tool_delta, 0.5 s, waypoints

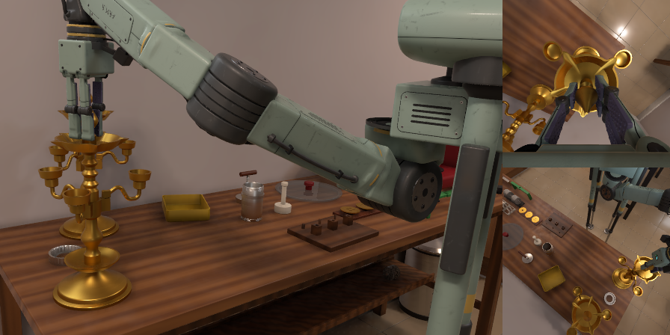R -277 150 826, 0 100 0, -31 0 -95, 29. Base. Camera 467, 1 24 97, 100 -6 0

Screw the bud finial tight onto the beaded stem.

R500500501500500506535 B500500500
